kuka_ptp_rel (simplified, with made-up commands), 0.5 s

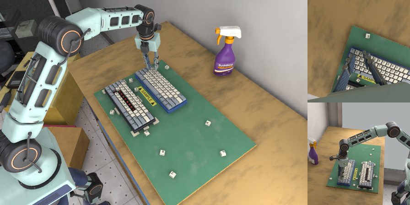R joints -16 45 3 67 1 61 -18, 644 210 1046, 10 8 -99, 58 -81 -1, 30. Torso joints 420. Base. Camera 243 -511 1754, 30 56 -77, 83 -55 -8

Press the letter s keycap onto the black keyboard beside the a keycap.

PTP_REL {A1 -1.24, A2 14.27, A3 -5.44, A4 -21.91, A5 1.91, A6 4.67, A7 19.02}
